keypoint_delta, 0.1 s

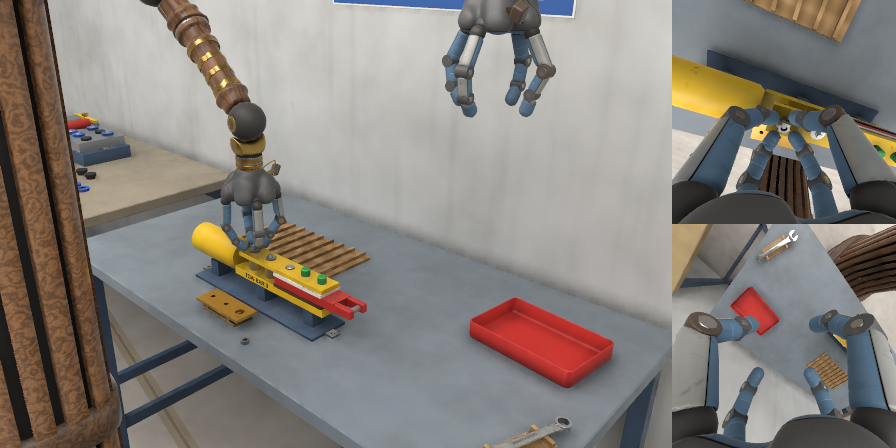R 253 211 1031, 0 100 0, -71 0 71, 102, tips 0 -61 179, 61 0 179, 0 61 179, -61 0 179. L -192 598 1336, 0 100 1, 94 0 33, 27, tips 0 24 179, 23 0 178, 0 -23 179, -23 0 179. Base. Camera 735, 0 38 92, 100 0 0

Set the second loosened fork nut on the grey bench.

R500500500504500497497500503t500500500i500500500m500500500r500500500 L500500500499499480503499522t500501500i500500500m500500500r499500500 B500500500
